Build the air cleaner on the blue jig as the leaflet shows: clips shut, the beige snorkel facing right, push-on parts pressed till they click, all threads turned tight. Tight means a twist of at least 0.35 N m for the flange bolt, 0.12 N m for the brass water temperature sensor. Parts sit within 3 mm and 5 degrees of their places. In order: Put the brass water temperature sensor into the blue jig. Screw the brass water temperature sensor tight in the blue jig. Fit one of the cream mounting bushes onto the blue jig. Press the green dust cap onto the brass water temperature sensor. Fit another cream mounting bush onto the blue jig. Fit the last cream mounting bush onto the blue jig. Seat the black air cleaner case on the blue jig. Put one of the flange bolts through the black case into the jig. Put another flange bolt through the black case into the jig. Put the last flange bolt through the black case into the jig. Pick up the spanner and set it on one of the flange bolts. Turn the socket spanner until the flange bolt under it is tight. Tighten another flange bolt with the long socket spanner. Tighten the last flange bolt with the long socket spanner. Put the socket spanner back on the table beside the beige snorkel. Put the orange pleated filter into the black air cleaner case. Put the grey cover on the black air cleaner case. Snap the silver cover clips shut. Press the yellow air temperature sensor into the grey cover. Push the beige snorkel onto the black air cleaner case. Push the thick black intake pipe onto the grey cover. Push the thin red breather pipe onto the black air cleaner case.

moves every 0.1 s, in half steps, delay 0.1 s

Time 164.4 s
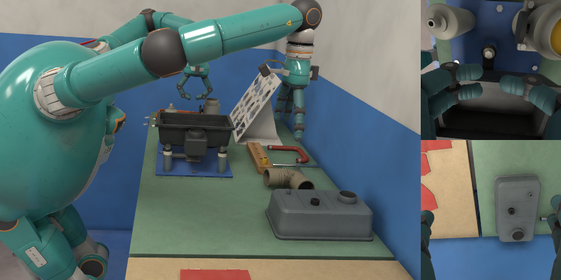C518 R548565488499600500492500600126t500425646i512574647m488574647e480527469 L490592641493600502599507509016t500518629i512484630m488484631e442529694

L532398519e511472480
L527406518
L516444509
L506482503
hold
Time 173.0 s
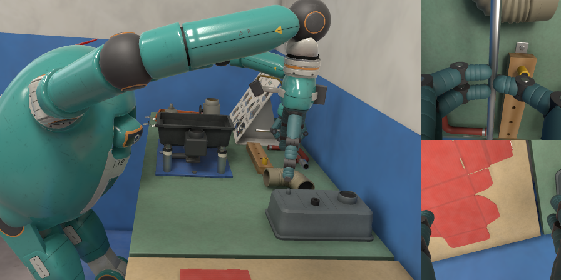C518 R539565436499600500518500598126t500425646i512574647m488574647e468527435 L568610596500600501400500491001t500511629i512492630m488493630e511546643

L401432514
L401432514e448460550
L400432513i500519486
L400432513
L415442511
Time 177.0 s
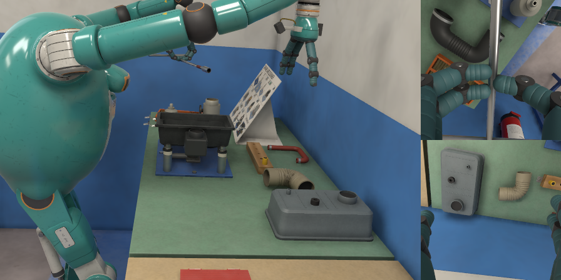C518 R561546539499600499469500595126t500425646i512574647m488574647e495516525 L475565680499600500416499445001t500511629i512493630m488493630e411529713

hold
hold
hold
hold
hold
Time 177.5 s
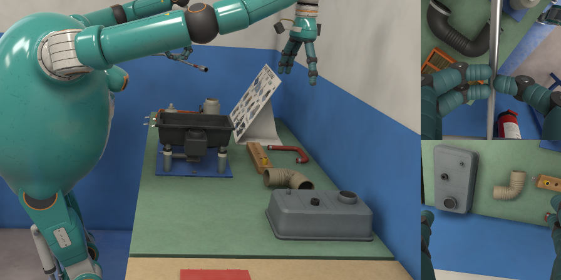C518 R561546544499600500466500594126t500425646i512574647m488574647e495516527 L471565683499600500418499443001t500511629i512493630m488493630e408529714

hold
hold
hold
hold
R499500501500502500500
R500500503503504500500
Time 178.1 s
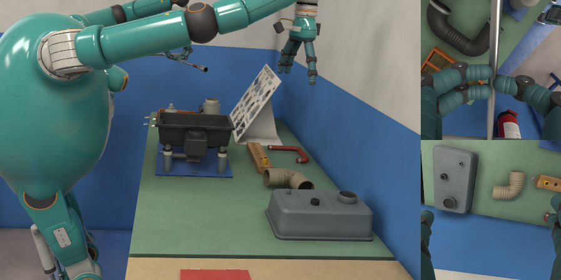C518 R561546545499600500466500594126t500425646i512574647m488574647e495516527 L471565683499600500418499443001t500511629i512493630m488493630e408529714

R500498506504506498500
R499498507506508500500
R499498510506510500500 Lt500480485i500519485m500518488
R500498511507512498500
R499496513508514500500
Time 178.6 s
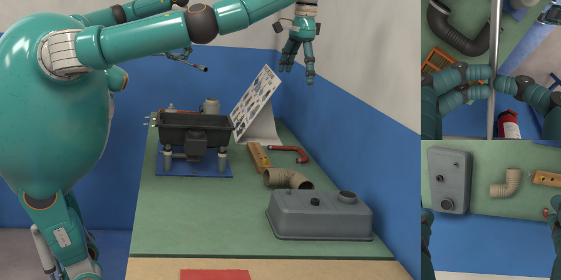C518 R561546547500600503473497596126t500425646i512574647m488574647e495517526 L471565683499600500418499443001t500511629i512493630m488493630e408529714

R498496514510516501500
R498494517511518500500
R498494517513520501500
R496492519514522502500
R496490521514524502500
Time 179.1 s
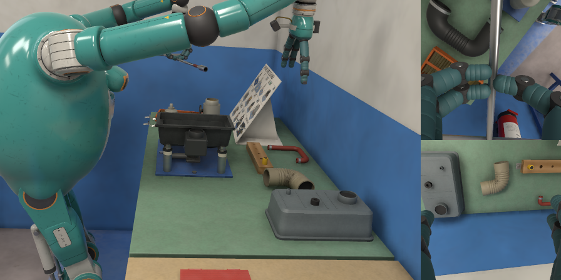C518 R561545551501599513488488599126t500425646i512574647m488574647e495518524 L471565683499600500418499443001t500511629i512493630m488493630e408529714

R496488521516526504500
R494486521517528505500
R491484521519528507500e499502480
R491482524520530508500
R492478526521532509500
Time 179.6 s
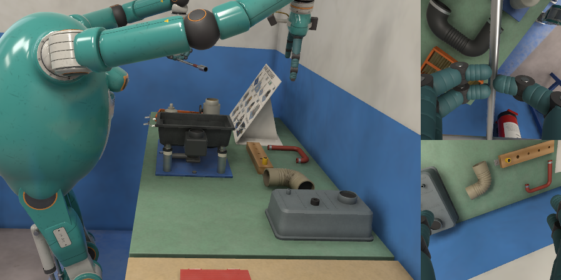C518 R559542557502597525511475596126t500425646i512574647m488574647e496519520 L471565683499600500418499443001t500511629i512493630m488493630e408529714

R502482530526528502500
R524490530524514484500e499518463
R542506526516498468500e497516462
R550514523510486457500e496520463
R549518524507480452500e497522462
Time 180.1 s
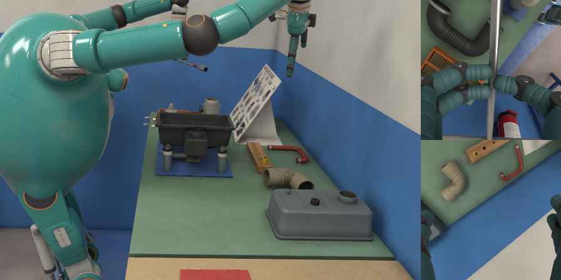C518 R563538566515588544526453585126t500425646i512574647m488574647e495523513 L471565683499600500418499443001t500511629i512493630m488493630e408529714

R543518524504476452500e495522462
R536522526503476453500e493522463
R530520526504476452500e492520459
R522524529504474452500e489520459
R514528529503472453500e490522461
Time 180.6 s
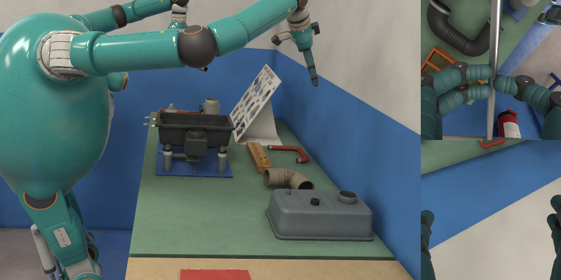C518 R575543573541574554485447584126t500425646i512574647m488574647e494528504 L471565683499600500418499443001t500511629i512493630m488493630e408529714

R505526530503472453500e486520459
R497534527503474453500e486520459
R492532523500476450500e485512461
R498544514488476445500e486506471
R511548502473476436500e491498480
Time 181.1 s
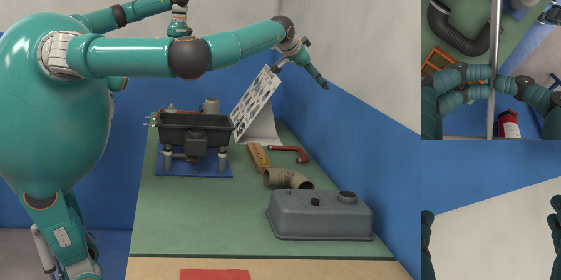C518 R577551581554551566444463574126t500425646i512574647m488574647e490533493 L471565683499600500418499443001t500511629i512493630m488493630e408529714

R517536491468478429500e490486482
R511496477487488441500e484478474
R498432468516498460500e471470461
R482406467532500478500e468470459
R467412474535494489500e468472461
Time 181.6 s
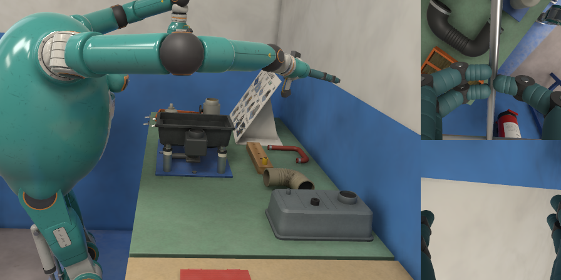C518 R579551577567527569427508568126t500425646i512574647m488574647e486529486 L471565683499600500418499443001t500511629i512493630m488493630e408529714

R456422480535488495500e466476463
R443424485532482498500e464474463
R430440487526474502500e462478464
R418450488523468505500e459478464
R412470491517466511500e461484466
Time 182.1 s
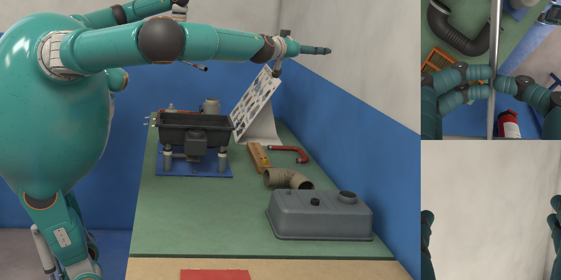C518 R568531572561503579421494561126t500425646i512574647m488574647e476522475 L471565683499600500418499443001t500511629i512493630m488493630e408528714

R408478490512466517500e459484467
R403494489505464521500e457484467
R399504485499464524500e457486470
R400518480492464529500e458492472
R402526476488466530500 Li500520484
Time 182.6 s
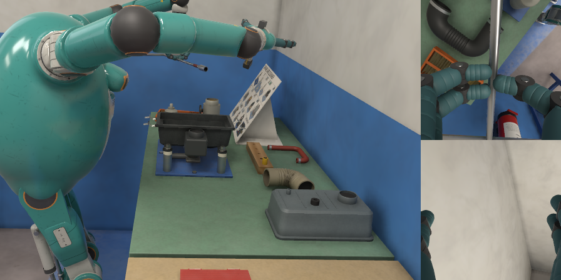C518 R542524570533499594408476532126t500425646i512574647m488574647e464517466 L471565683499600500418499443001t500511629i512493630m488493630e408529714

R402538473483470533500
R406544469477474536500
R411550463473478538500
R417554460469480536500
R420556463464482535500
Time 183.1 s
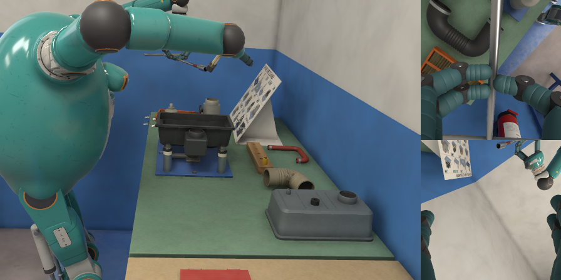C518 R512536562502522598415448513126t500425646i512574647m488574647e452516459 L471565683499600500418499443001t500511629i512493630m488493630e408529714

R430554472458480530500
R443550488453476521500
R460546501449474513500
R478540506448476506500
R490534502449480502500
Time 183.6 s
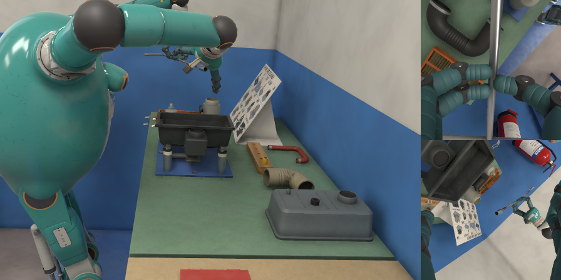C518 R493551555475555580426436521126t500425646i512574647m488574647e452516459 L471565683499600500418499443001t500511629i512493630m488493630e408529714

R500528497452486496500
R508524494452490493500
R515518495456496491500e546496538
R521512495460500490500e542502534
R524508495463502487500e539502534
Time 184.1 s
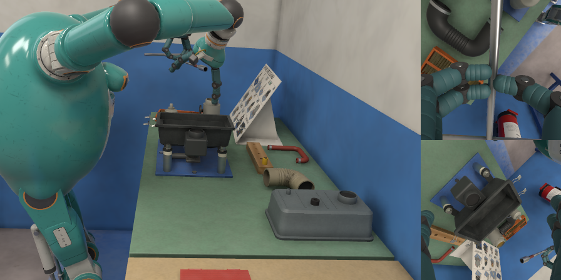C518 R493559554469583547422450537126t500425646i512574647m488574647e466514469 L471565683499600501418499443001t500511629i512493630m488493630e408529714

R525506496467504485500e535502533
R527500498471508484500e529500530
R527496498474510484500e525498529
R525496499476510485500e525498529
R524492501481508485500e522500526
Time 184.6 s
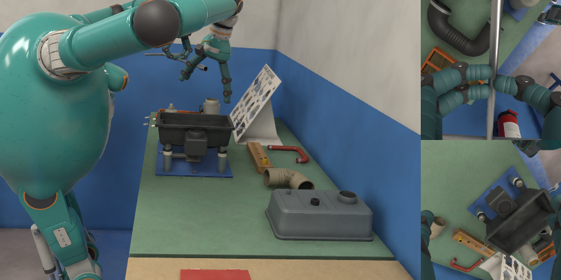C518 R501560552483597517419476554126t500425646i512574647m488574647e475514478 L471565683499600500418499443001t500511629i512493630m488493630e408529714

R523494502485508486500e519504521
R520492502487508488500e515500519
R516492501488508489500e513500518
R513492501491506492500e509500514
R510498501493506493500e509502511
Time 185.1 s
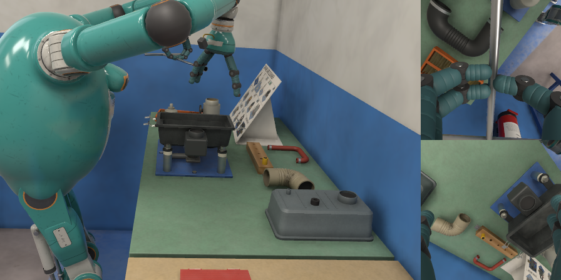C518 R507558552496600504422495562126t500425646i512574647m488574647e480514483 L471565683499600501418500443001t500511629i512493630m488493630e408529714

R507496501e504500507
R504500501497502497500
hold
hold
hold
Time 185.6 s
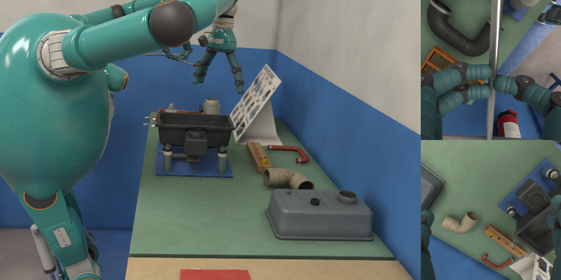C518 R509557552500600500424500565126t500425646i512574647m488574647e481514485 L471565683499600500418499443001t500511629i512493630m488493630e408529714

R500482503500472500500t500507500i500493500m500493500 L493500472487480502500e493490502
R499464507500446500500t500512500i500488500m500488500 L487502441476460502500e489488503
R497458509500438500500t500511500i500489500m500489500 L485502431472454504500e489496503
R497460509500436500500t500509499i500490499m500490499 L485500431472454507500e492502503
R500458508500436500500t500507500i500489500m500489500 L487496430471454508500
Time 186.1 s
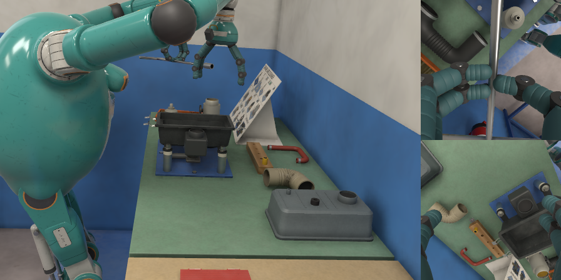C518 R509553553500600500410500543113t500434646i512564647m488564647e482513487 L469566675499599489430491429001t500511629i512493630m488493630e406527714

R500460508500436500500t500506500i500489500m500489500e502480516 L488496428471454511500
R499458507500436500500t500506500i500488500m500488500e493466513 L491496428471454514500
R499460507500440500500t500507500i500489500m500489500e493468513 L489494427469456518500
R499476504500464500500t500507500i500489500m500489500e497482509 L491490428469458518500e503518500
Rt500508500i500488500m500488500 L495490429471458519500e504518501
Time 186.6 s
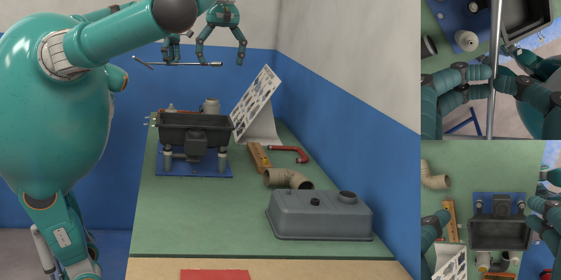C518 R509541555500600500401500484086t500445646i512548647m488548647e482507491 L466565655499593463469465412001t500511629i512493630m488493630e406529715

R500500500t500509500i500488500m500488500 L498488429469458521500e503512500
R500500500500500500500t500509500i500488500m500488500 L498486429471460522500e503508500
Rt500509500i500495500m500495500 L498484432471462525500e507508498
Rt500510500i500495500m500495500 L499486434470464529500e511512497
Rt500512500 L502484433468466531500e513512495
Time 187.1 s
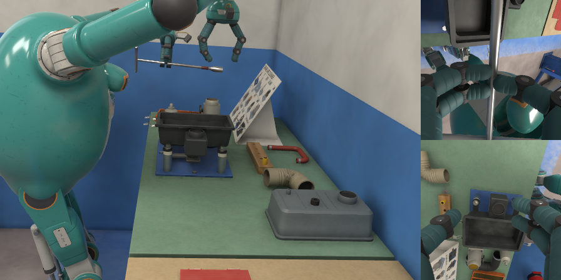C518 R509539556500600500403500474055t500458646i512531647m488531647e482507492 L465561633501578437516438423001t500511629i512493630m488493630e407533715

Rt500504499i500495499m500495499 L504480435468466531500
Rt500518495i500484496m500484496 L504482438470468532500
Rt500504499i500498499m500498499 L507482440471470533500
Rt500515497i500492498m500492498 L508480442471474536500
Rt500495502i500508502m500508502 L508482445470476538500t500480486i500520483
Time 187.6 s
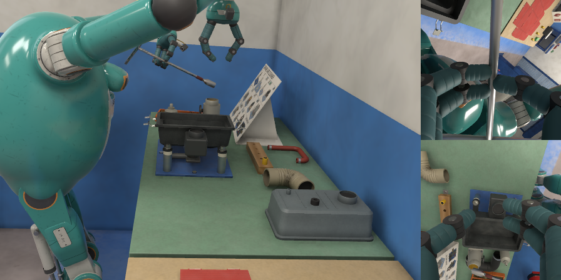C518 R509539556499600500403500474027t500476643i512520645m488520645e482507492 L466556615503558419557432454001t500511629i512493630m488493630e412536713

L508482447469478539500
L510482449469478539500
L513482449470480541500
L513484449469484542500
L514486453469486542500
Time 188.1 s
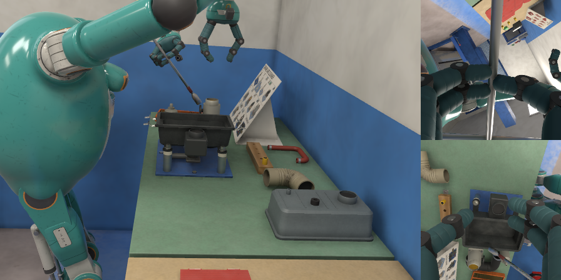C518 R509539556500600500403500474039t500471645i512527647m488527647e482506492 L469551600504534406586451486001t500511629i512493630m488493630e418542710

R496496504 L513488454470488543500
R471472522e493472513 L514490453470490543500
R443450546e492456529 L516498454470492541500
R425450562e497458541 L510524466474496533500
R420466567e501466545 L505554480482498525500
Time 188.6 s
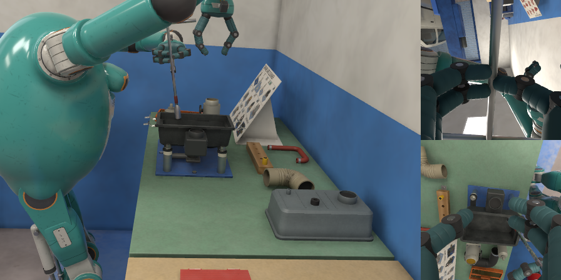C518 R503534561500600500403500474040t500471645i512528647m488528647e481501495 L473548586506508400599488505001t500511629i512493630m488493630e426553704

R420484567 L503574491490498513500
R417498568 L500578497
R416498569 L500546500
R420500565
R449500540 L500500500
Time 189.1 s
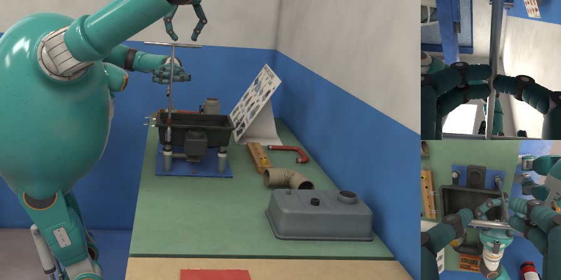C518 R481529579500600500403500474040t500471645i512528647m488528647e482493509 L474564583507500400600501507001t500511629i512493630m488493630e424569700

hold
hold
hold
hold
hold
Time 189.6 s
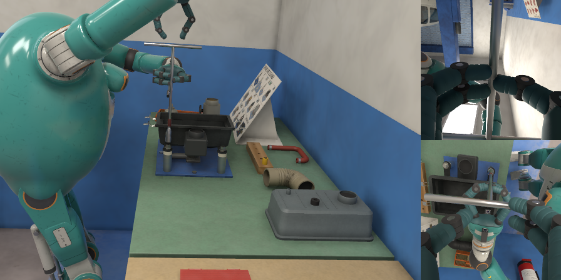C518 R475529584499600500403500474040t500471645i512528647m488528647e482491514 L474564583507500400600501507001t500511629i512493630m488493630e424569700

L499500501
L497504503500502500500
L497508503
L499508504499502499500
L499508504
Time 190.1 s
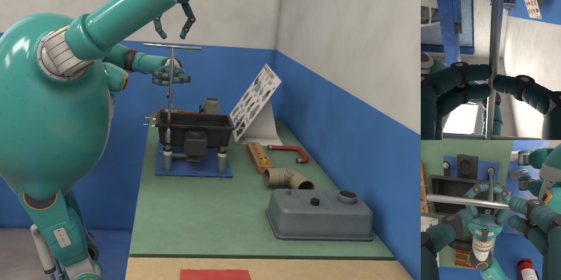C518 R475529584499600500403499474040t500471645i512528647m488528647e482492513 L473565584506500400600501506001t500511629i512493630m488493630e424570700

L499506501
L500506500
L500508500
L500508500
L500500500
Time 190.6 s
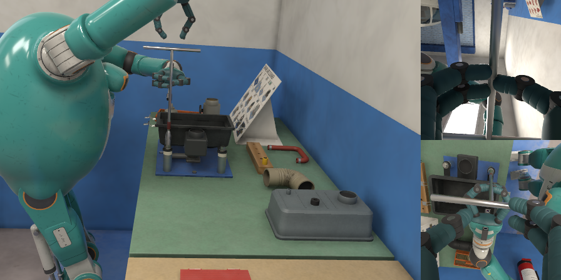C518 R475529584499600500403499474040t500471645i512528647m488528647e482491513 L473567584505499400600500505001t500511629i512493630m488493630e423572700

hold
hold
hold
hold
hold
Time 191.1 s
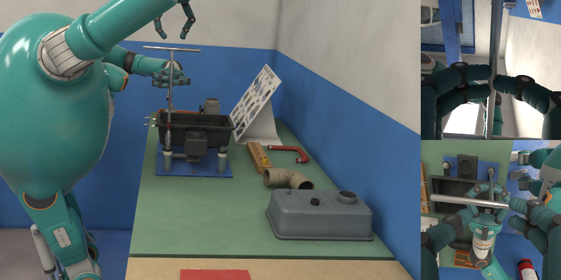C518 R475529584499600500403499474040t500471645i512528647m488528647e482492513 L473567584505499400600500505001t500511629i512493630m488493630e423572700

L500498500
L500496500
L500494500
L500496497
hold
L500502497
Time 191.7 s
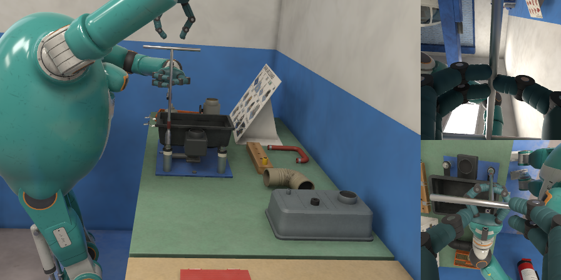C518 R475529584499600500403499474040t500471645i512528647m488528647e482491513 L473566584505499400600500505001t500511629i512493630m488493630e423571700

L500504500
L500506500
L500506500
L500508500
L500508500
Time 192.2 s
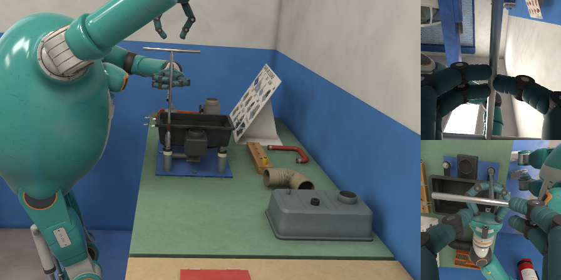C518 R475529584499600500403499474040t500471645i512528647m488528647e482491513 L473568584505499400600500505001t500511629i512493630m488493630e423572700

L500508500
L500506500
hold
L500500500
hold
hold
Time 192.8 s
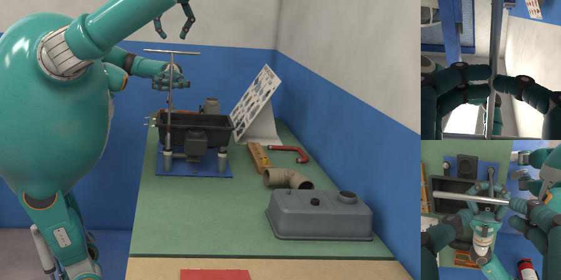C518 R475529584499600500403499474040t500471645i512528647m488528647e482492513 L473569584505499400600500505001t500511629i512493630m488493630e423573699

hold
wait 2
R501506499500462500500
R504514498500422500500
R506520500500408500500
R506518500500408500500e508514497
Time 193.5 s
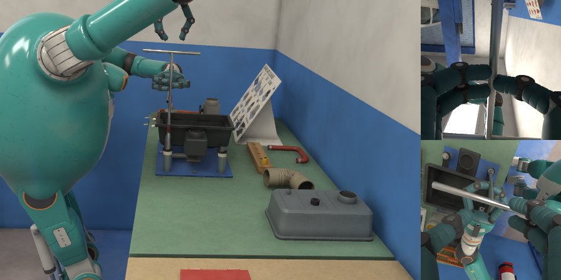C518 R475531584499600500414500448040t500471645i512528647m488528647e484494514 L473569584505499400600500505001t500511629i512493630m488493630e423573700

R504518498500412500500e504508496
R501518499500422500500e510516498
R503524500500452500500
R501528501
R500530500
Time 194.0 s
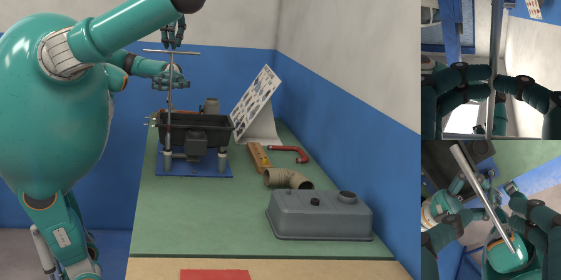C518 R476536584499600500469500405040t500471645i512528647m488528647e487499514 L473569584505499400600500505001t500511629i512493630m488493630e423573700

R500528500
R499518499
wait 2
Lt500485491i500516488m500514491
Lt500495497i500506496m500505497
Lt500501500i500499500m500499500
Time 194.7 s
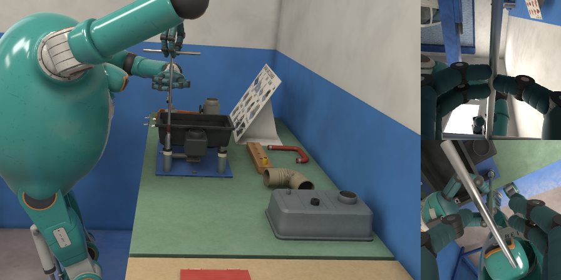C518 R476542584499600500470500405040t500471645i512528647m488528647e488502513 L473569584505499400600500505001t500511629i512493630m488493630e423573700

Lt500502500i500498500m500498500
Lt500503500i500497500m500497500
Lt500504500i500496500m500496500
Lt500505500i500492500m500492500
hold
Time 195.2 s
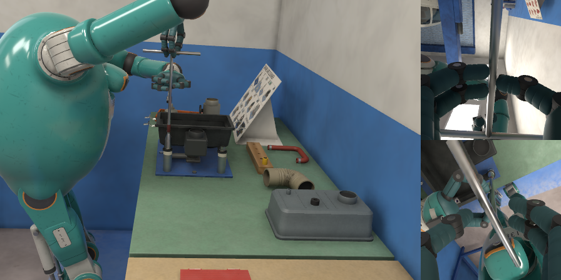C518 R476542584499600500470500405040t500471645i512528647m488528647e488502513 L473569584505499400600500505007t500514629i512490630m488490631e423573700

hold
hold
hold
hold
hold
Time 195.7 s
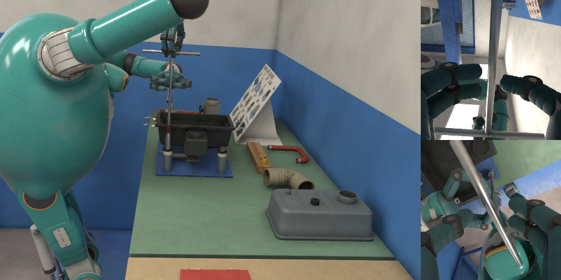C518 R476542584499600500470500405040t500471645i512528647m488528647e488502513 L473569584505499400600500505018t500518629i512483630m488483631e423573700

hold
hold
R501500499500532500500
R500500497500566500500
R497500497500578500500
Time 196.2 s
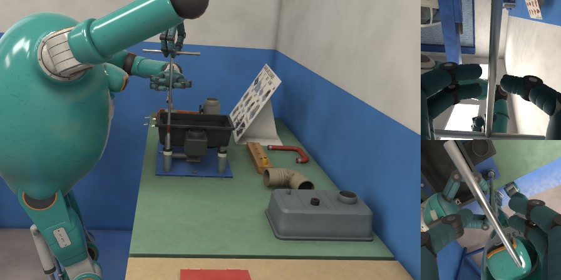C518 R476542584499600500461500408040t500471645i512528647m488528647e487501513 L473569584505499400600500505018t500518629i512483630m488483631e423573700

R496500496500580500500
R497500497500580500500
R499498499500566500500
R500492500500496500500e494492500
R503484503500424500500
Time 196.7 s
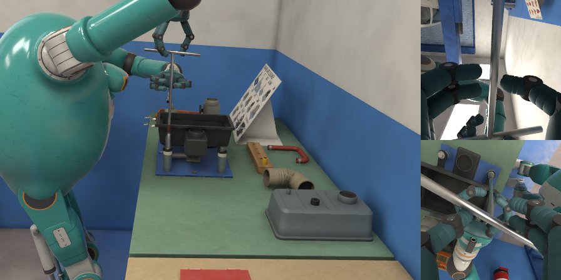C518 R475542583499600500411500455040t500471645i512528647m488528647e484497511 L473569584505499400600500505018t500518629i512483630m488483631e423573700

R504480504500388500500
R504482504500382500500
R503480506500380500500
R500482506500382500500e513518521
R499490507500384500500
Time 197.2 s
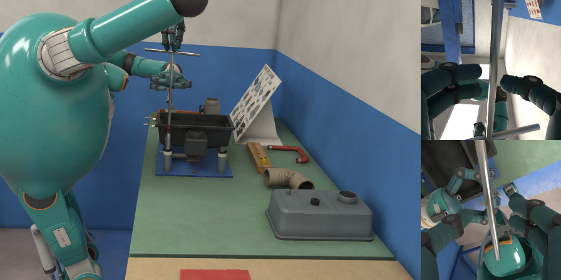C518 R476537584499600500482500402040t500471645i512528647m488528647e488501514 L473569584505499400600500505018t500518629i512483630m488483631e423573700

R497496506500386500500e510514515
R497500506500386500500e502502507
R496500504501386499500e497494503
R494500503501388499500e496492499
R496504502500388500500e502502504
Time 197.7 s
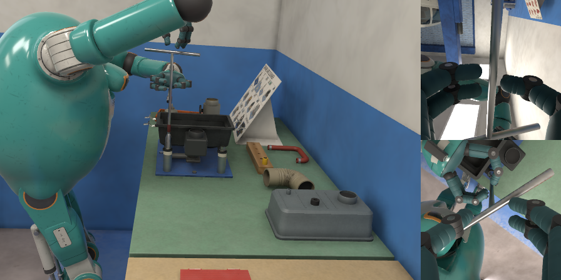C518 R475535586499600501579501438040t500471645i512528647m488528647e489503518 L473569584505499400600500505018t500518629i512483630m488483631e423573700

R496498502500388500500e499496501
R494500500500388500500e500500503
R494504497500386500500e501502499
R494508497500388500500e501504499
R497520497500412500500e498500490
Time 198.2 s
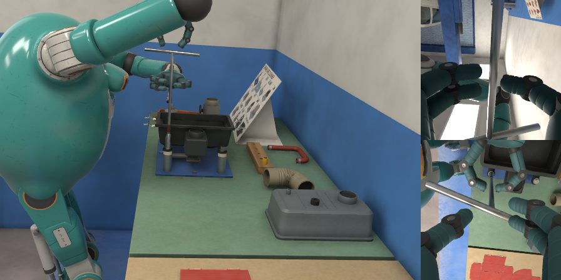C518 R474536586499600500596501528040t500471645i512528647m488528647e489503518 L473569584505499400600500505018t500518629i512483630m488483631e423573700

R499534499500458500500e494494483
R500532500500490500500e495494485
R500516500
hold
hold
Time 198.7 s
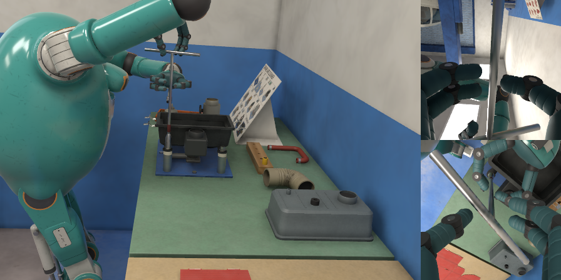C518 R473542586499600500570501571040t500471645i512528647m488528647e489503516 L473569584505499400600500505018t500518629i512483630m488483631e423573700

hold
R501500501500550500500
R504500501500600500500e484474491
R506500503500618500500
R506500503500618500500
